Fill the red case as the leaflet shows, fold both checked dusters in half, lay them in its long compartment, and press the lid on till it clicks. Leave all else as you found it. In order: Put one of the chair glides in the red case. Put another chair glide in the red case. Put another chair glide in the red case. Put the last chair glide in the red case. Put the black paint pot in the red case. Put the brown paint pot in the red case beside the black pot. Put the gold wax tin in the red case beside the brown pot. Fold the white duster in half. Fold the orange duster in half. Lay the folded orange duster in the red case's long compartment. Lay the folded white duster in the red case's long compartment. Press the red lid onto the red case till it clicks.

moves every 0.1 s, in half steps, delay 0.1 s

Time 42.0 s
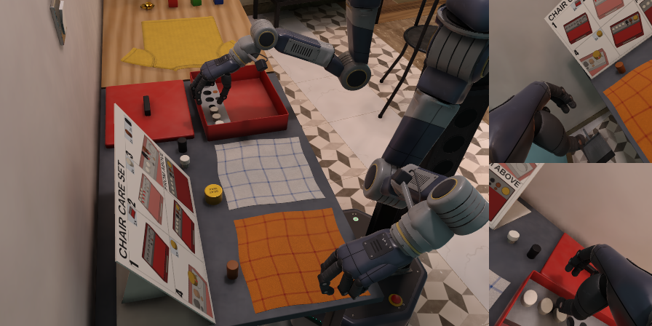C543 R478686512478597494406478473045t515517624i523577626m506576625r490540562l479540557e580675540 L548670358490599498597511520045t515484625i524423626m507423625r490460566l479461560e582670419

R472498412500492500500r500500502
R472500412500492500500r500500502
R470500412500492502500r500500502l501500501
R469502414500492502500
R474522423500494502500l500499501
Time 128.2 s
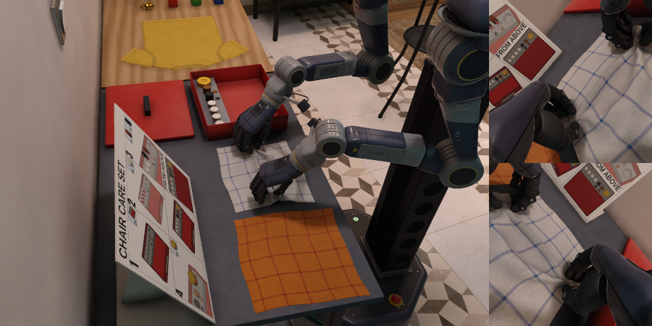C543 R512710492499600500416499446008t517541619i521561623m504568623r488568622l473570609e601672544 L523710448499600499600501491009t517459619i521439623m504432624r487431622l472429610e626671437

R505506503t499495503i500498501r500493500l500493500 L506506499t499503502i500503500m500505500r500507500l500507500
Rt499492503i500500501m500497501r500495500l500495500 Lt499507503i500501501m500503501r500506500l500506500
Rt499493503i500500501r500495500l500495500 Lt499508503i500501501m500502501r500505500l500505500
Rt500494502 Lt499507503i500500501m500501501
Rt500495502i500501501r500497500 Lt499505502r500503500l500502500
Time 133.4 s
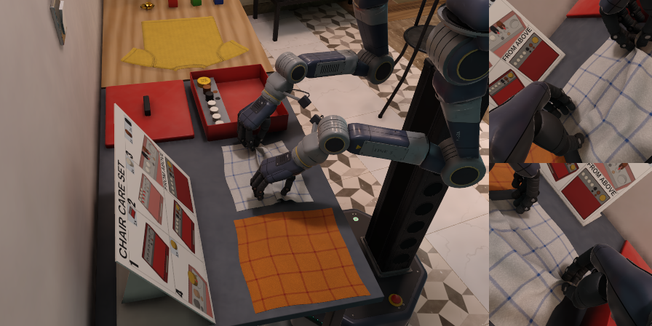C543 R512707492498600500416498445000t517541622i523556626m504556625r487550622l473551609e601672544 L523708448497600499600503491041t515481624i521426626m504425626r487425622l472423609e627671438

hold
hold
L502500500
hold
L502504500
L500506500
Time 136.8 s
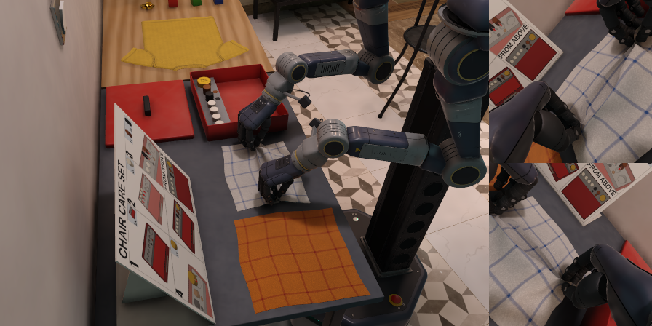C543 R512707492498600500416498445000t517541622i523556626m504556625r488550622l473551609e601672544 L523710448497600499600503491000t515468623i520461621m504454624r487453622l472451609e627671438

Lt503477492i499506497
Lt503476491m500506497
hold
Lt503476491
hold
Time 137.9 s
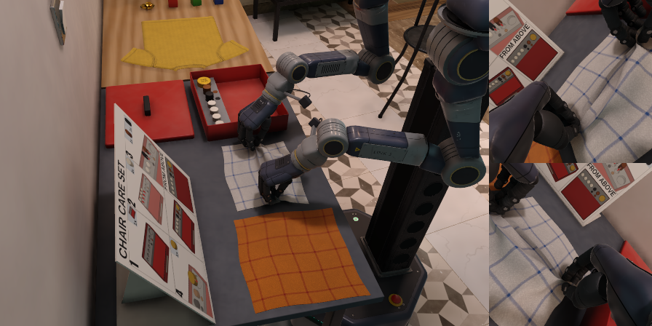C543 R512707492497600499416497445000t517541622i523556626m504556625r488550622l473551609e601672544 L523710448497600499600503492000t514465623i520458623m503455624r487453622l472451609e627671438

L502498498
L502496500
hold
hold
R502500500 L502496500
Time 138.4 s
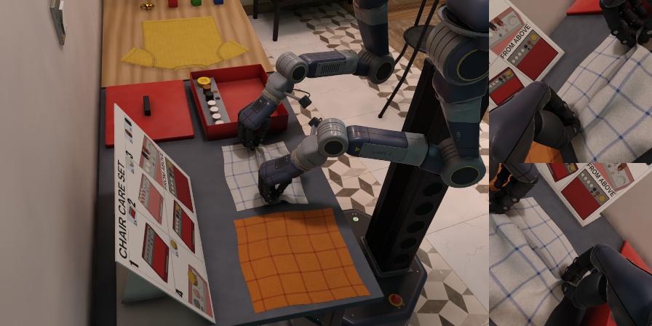C543 R512707492497600499416497445000t517541622i523556626m504556625r488550622l473551609e601672544 L523709448497600499600503492000t513465623i520458623m503455624r487453622l472451609e627671438

L502490500
R502498500 L502486500
R502488500 L500480500
R502480500 L500476500
R502474500 L502474500
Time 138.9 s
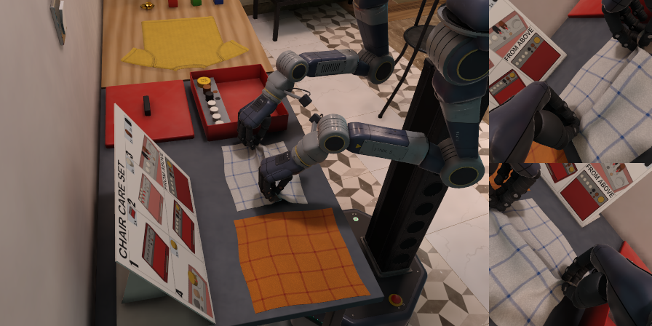C543 R512705492497600499416497445000t517541622i523556626m504556625r488550622l473551609e601672544 L523705448497600499600503492000t513465623i520458623m503455624r487453622l472451609e626671437

R502474500 L504472501
R502474500 L502474500
R502480500 L502480500
R502488500 L502488500
hold
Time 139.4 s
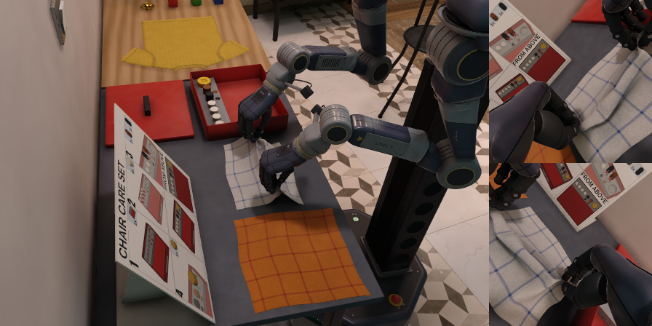C543 R512699492497600499416497445000t517541622i523556626m504556625r488550622l473551609e599673544 L523699448497600499600503492000t513465623i520458623m503455624r487453622l472451609e624671437

hold
hold
R500470500 L502470500
R500440500500500498500 L502440500500500498500
R502428500 L500428500501500496500
R502428500501500496500 L500428500
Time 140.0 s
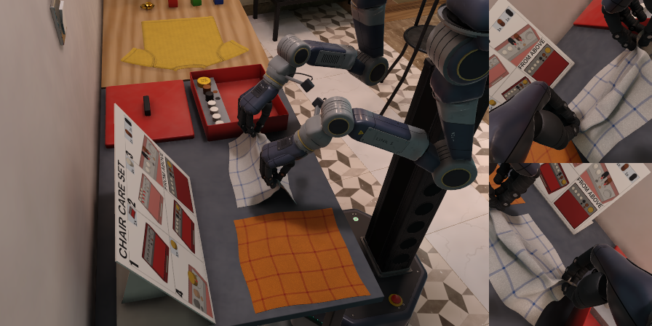C543 R512690492497600500416498445000t517541622i523556626m504556625r488550622l473551609e593674543 L523691448498600499600502492000t513465623i520458623m503455625r487453622l472451609e618673437

R502428500 L502430500501500496500
R502434500501500496500 L504434501t504478492
R502460502 L502458500
R502486500
hold
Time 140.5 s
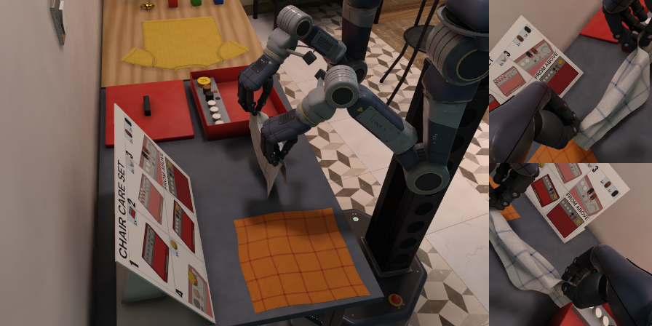C543 R512676492500600500416500445000t517541622i523556626m504556625r488550622l473551609e580675541 L523676448500600500600500492000t513464623i520457623m503454625r487453622l472451609e607675436

hold
hold
hold
hold
hold
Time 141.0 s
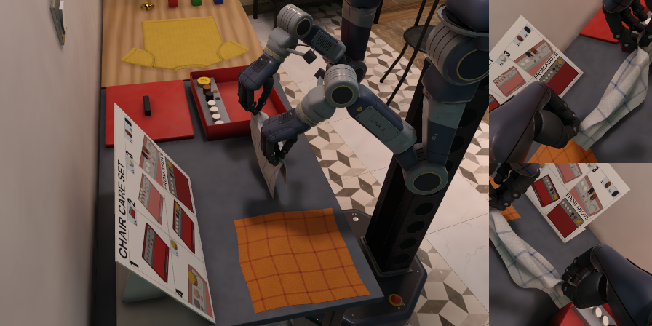C543 R512676492500600500416500445000t517541622i523556626m504556625r488550622l473551609e580675541 L523676448500600500600500492000t513464623i520457623m503454625r487453622l472451609e607675436

hold
hold
hold
hold
hold
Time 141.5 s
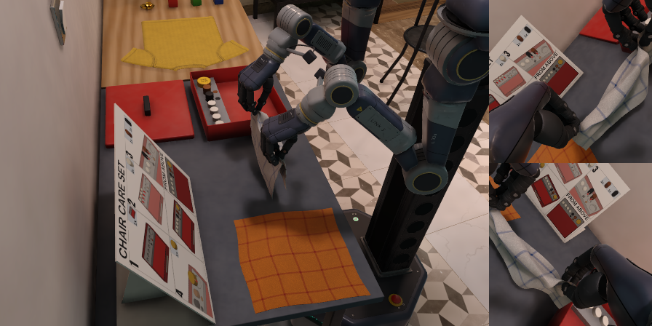C543 R512676492500600500416500445000t517541622i523556626m504556625r488550622l473551609e580675541 L523676448500600500600500492000t513464623i520457623m503454625r487453622l472451609e607675436

hold
hold
hold
hold
R530484511 L531484507
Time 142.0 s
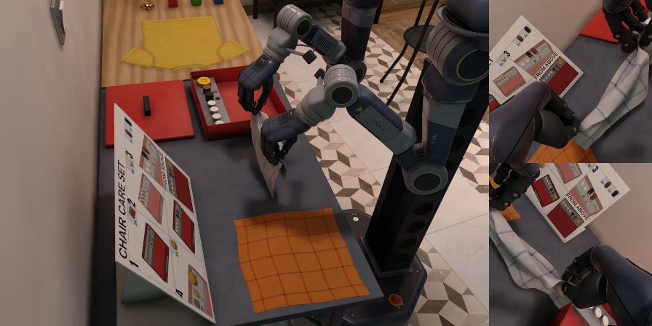C543 R512676492500600500416500445000t517541622i523556626m504556625r488550622l473551609e580675541 L523676448500600500600500492000t513464623i520457623m503454625r487453622l472451609e607675436

R557474518 L560474515
R568496519 L568494517
R558528515 L558528515
R527554506 L529556508
R496570499 L494570499
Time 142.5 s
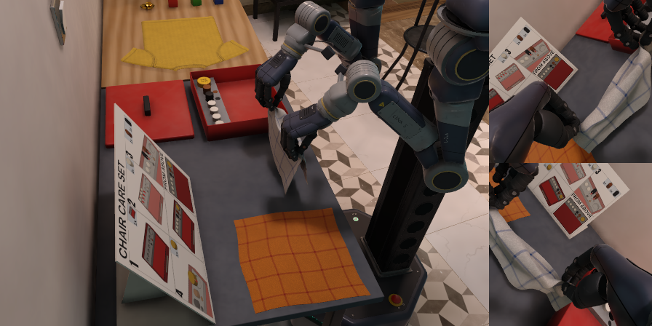C543 R526677495500600500416500445000t517541622i523556626m504556625r488550622l473551609e599673545 L537677451499600500600501492000t513464623i520457623m503454625r487453622l472451609e625671436

R465568492 L465566490500500498500
R446558486 L448556485
R438550485 L438550483
R438546485 L438546485
R438544485 L438544485
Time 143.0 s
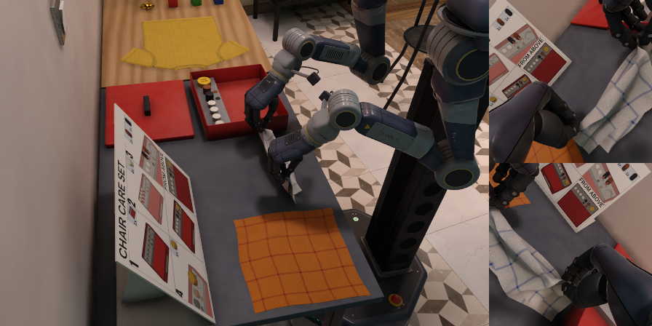C543 R513694493501600500416501445000t517541622i523556626m504556625r488550622l473551609e594674543 L524694448501600500600499492000t513464623i520457623m503454625r487453622l472451609e620673437

R438542485 L440544483
R440542485 L440544483
R444540486 L444540486
R453532488 L453532488
R467524491 L467524491
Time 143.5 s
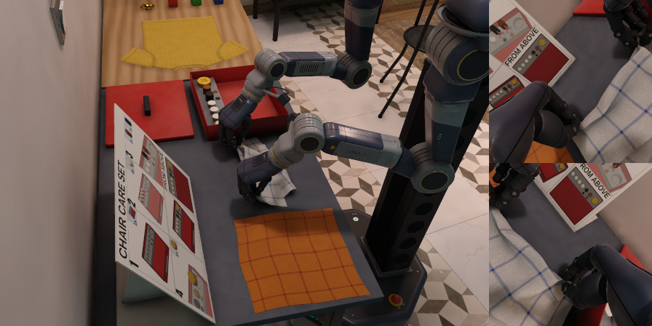C543 R497706488501600500416501445000t517541622i523556626m504556625r488550622l473551609e581675541 L508706444501600500600499492000t513464623i520457623m503454625r487453622l472451609e607675436

R485512495 L485512495
hold
R502498500
hold
hold
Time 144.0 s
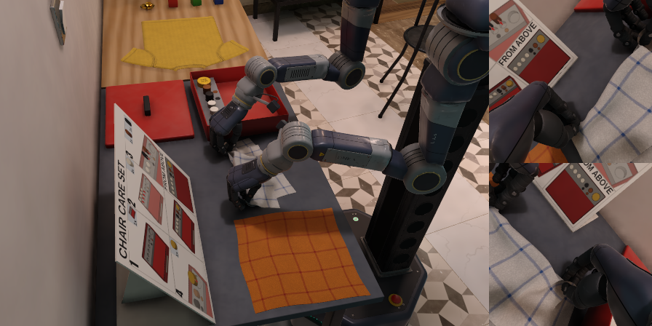C543 R493708488500600500416500445000t517541622i523556626m504556625r488550622l473551609e580675541 L504709443500600500600500492000t513463623i520457623m503454625r487453622l472451609e605675436

Rt501514494i498489496m500496498r500504500l499503501 Lt504485494i500504498m502502498r500496501l499496501
Rt499495500i498506500m500510500r499516502l497513502 Lt503503500i501485503m500486501r499482502l497484503
Rt498474502i499519500m500524500r499526501l498527501 Lt502523502i502465504m500472502r499466501l499469501
R502496500t499468502i499524500m500521500r500527500l500529500 L502498500t501529502i502462502m500465501r499468499l501468499
Ri500523500m500516500r501517498 L500496500t500524501i500473500r501480498
R502494500t500487500m500509500r501510499l502511498 L500494500i499487498r501492498l502490498
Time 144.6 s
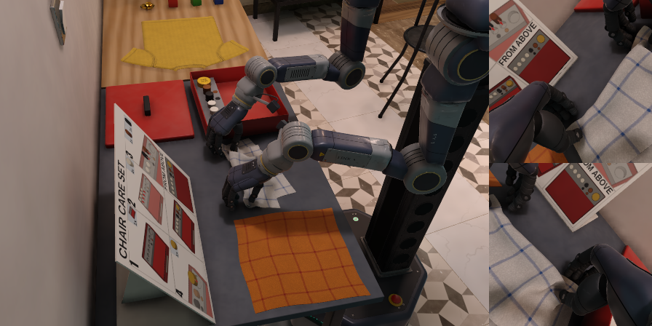C543 R493708488500600500416500445044t515517625i521575626m504577626r487577623l471580611e579675541 L504709443500600500600500492046t515485625i522423627m503423627r486420623l471419611e605675436

R502492500r500506499 L502492500m501496499r501497499
R502490500l501503499 L502490500
R502488500 L502488500
R502484500r500501500 L502482500
R502476500 L504476501
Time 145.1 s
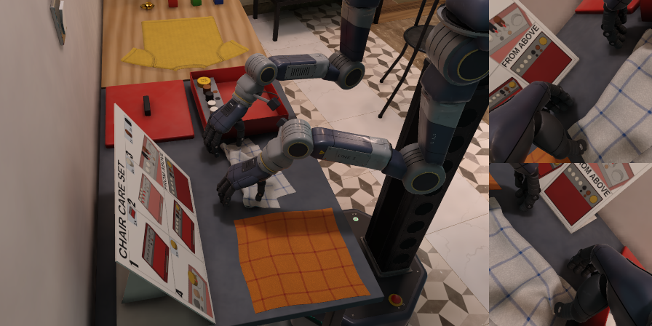C543 R493706488500600500416500445060t515509624i521584626m504584626r487585622l473587609e579675541 L504706443500600500600500492060t515491624i521416625m504416625r487415622l472414609e605675436

R504470501 L505472503
R516470503 L513470505
R531474507 L529474508
R548482512 L550482513
R566492518 L568492517
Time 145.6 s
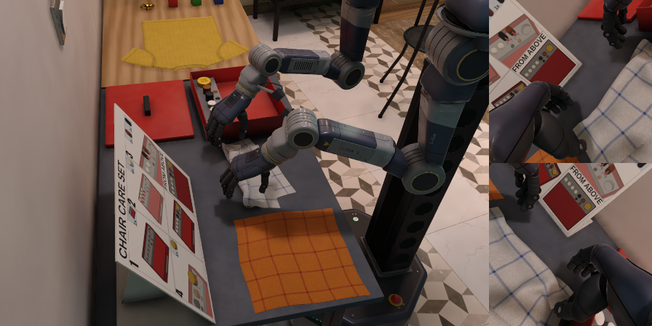C543 R498699489500600500416500445060t515509624i521584626m504584626r487585622l473587609e583675541 L509699444500600500600500492060t515491624i521416625m504416625r487415622l472414609e609674436

R577502521 L575502520
R577510521 L577508521
R556510514 L556508516500502500500
R523504507500500500500 L523504507
hold
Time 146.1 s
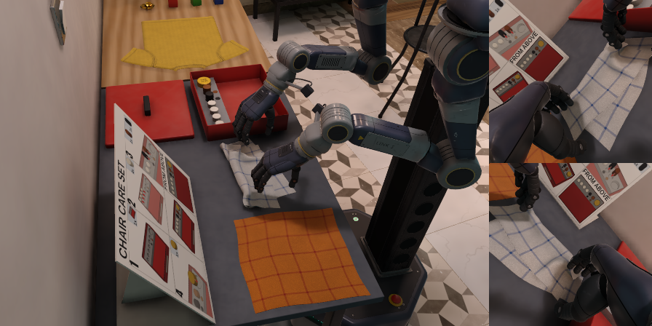C543 R515700493500600500416500445060t515509624i521584626m504584626r487585622l473587609e601672544 L526700448500600500600500491060t515491624i521416625m504416625r487415622l472414609e626671437

R498500500
hold
hold
hold
R504500501
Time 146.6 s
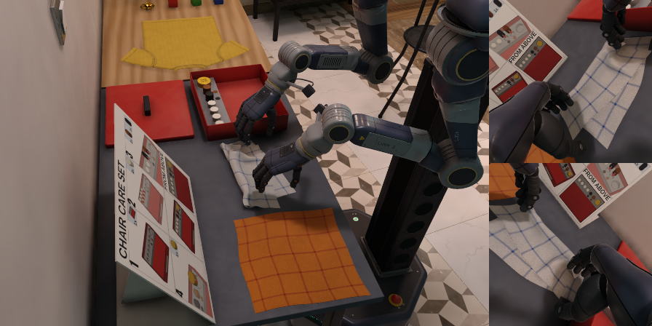C543 R515700493500600500416500445060t515509624i521584626m504584626r487585622l473587609e600672544 L526700448500600500600500491060t515491624i521416625m504416625r487415622l472414609e625671437

L502500500
hold
hold
R505500497 L504500499
R517504489504506493500 L513506495500502492500
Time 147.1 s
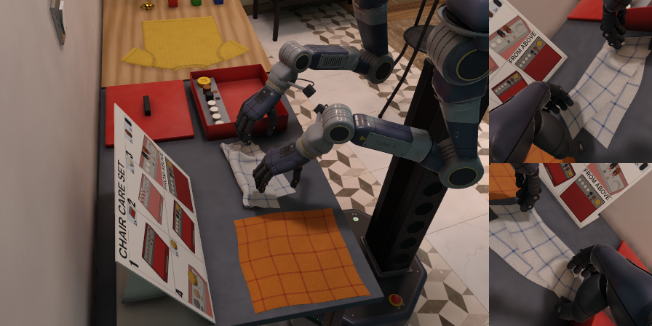C543 R515700493500600500416500445060t515509624i521584626m504584626r487585622l473587609e601672544 L526700448500600500600500491060t515491624i521416625m504416625r487415622l472414609e626671437

R529512482509514486500 L522514491499504484500
R529528482508512490500 L523530489499504485500
R526542485506508493500 L519540490500504492500
R516528491 L513526497
R507508497
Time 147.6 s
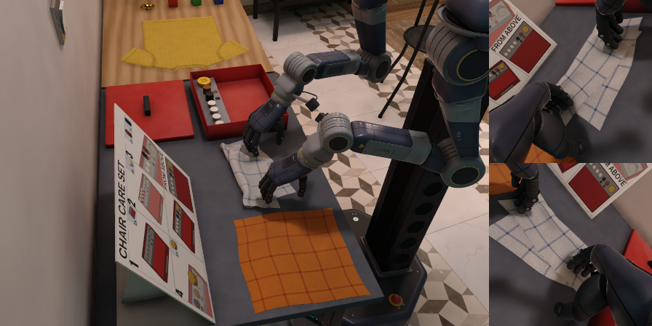C543 R522707489509599505412510453060t515509624i521584626m504584626r487585622l473587609e599672545 L531707446510599499599490488060t515491624i521416625m504416625r487415622l472414609e627671438

L502500500
hold
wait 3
R500500502
hold
hold
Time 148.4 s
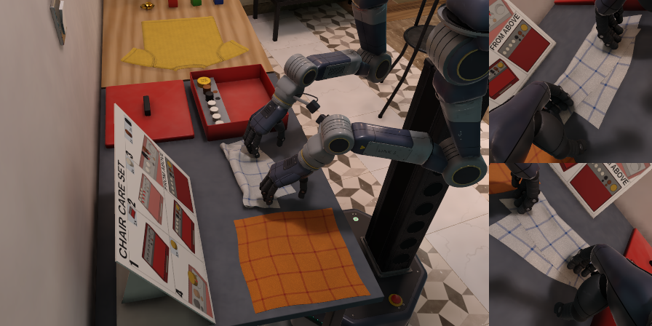C543 R522707489509599505412510453060t515509624i521584626m504584626r487585622l473587609e599672545 L531707445510599499599490488060t515491624i521416625m504416625r487415622l472414609e627671438

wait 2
R502502500 L502502500
R502504500 L502504500
R502504500 L502504500
R502504500 L502504500
R502504500 L502504500
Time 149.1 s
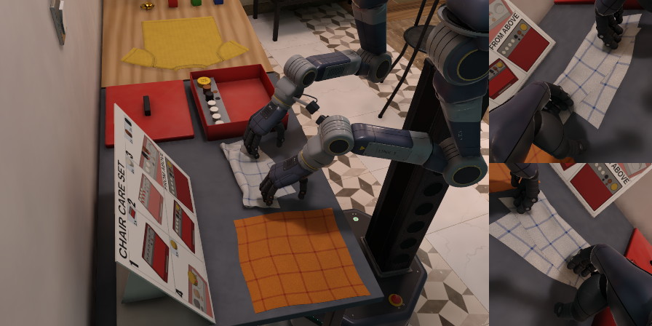C543 R521708489509599505412510453060t515509624i521584626m504584626r487585622l473587609e600672545 L531708445510599499599490488060t515491624i521416625m504416625r487415622l472414609e627670438

R501504504500498500500m500501500 L505504505500498500500
R500504510500496498500 L511506515500496500500
R499504514500494498500 L516504520500494498500
R497504516500494500500m499501500 L517504524500494498500i500500501
R496504518500496500500i499500500 L517504524498496498500
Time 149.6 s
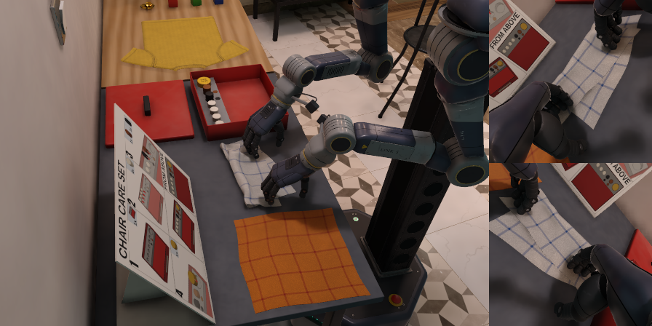C543 R521708490508600505414510450060t515509624i522585625m505584625r487585622l473587609e601672545 L533709448509600500599491492061t515491624i521415625m504415625r487415622l472414609e630669437

R496504520502496498500 L517502524498496498500i501501501
R496504518502494498500 L518504522500494498500i501502500
R494504517500494498500 L518504522500494498500
R496504518500494498500i499499500 L517502524501494496500i501502500
R496504518502496498500 L515502524500494498500i501502500
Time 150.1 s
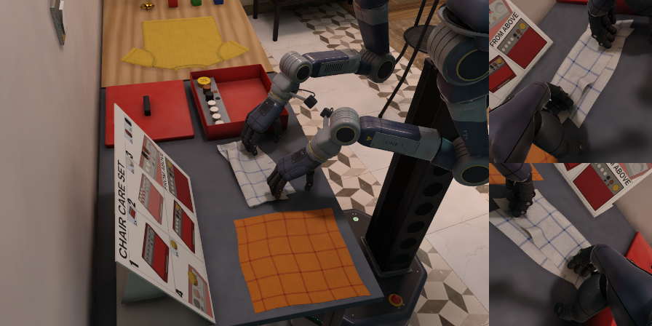C543 R520708494508600505417509445061t515509624i521585625m504585625r487585622l473587609e602672545 L537708454509600500600491497061t515491624i521415626m504415625r487415622l472414609e633668437

R496502518502496498500 L516504522500496498500
R496502518502494498500i500499500 L518504522500496498500
R497504514 L514502519500496498500
R498504508500498500500 Lm500501501
Rm499500501
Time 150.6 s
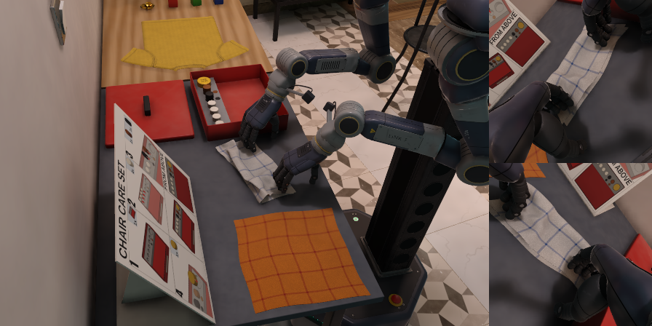C543 R519708497508600506420510441061t515509624i521584625m504585625r487585622l473587609e602672544 L540708458509600500600491502060t515491624i521416626m504415625r487415622l472414609e635667436

L503504503500500498500
Ri500499500 Lm500501500
Rm500500501
R501492504m500501501 L504490501i500500499l500499500
R501474504 L502466500
R500456490i500501500 L498450481i500499500m500499500
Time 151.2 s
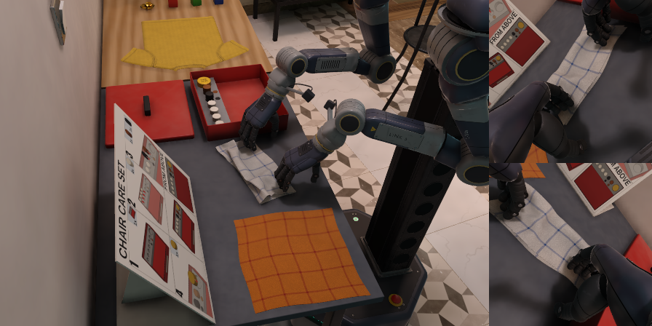C543 R519706498508600506420510441060t515509624i521584625m504585626r487585622l473587609e602672544 L541705459510599500599490502060t515491624i521417625m504416626r487415622l472413609e635667436

R505448468m500500499 L499450447500496500500
R509456447500502500500 L501464418500492502500
R514478425500504502500 L500484404499488504500
R514494415499504504500 L499496398499486506500
R515500413497504503500 L500498394499484506500
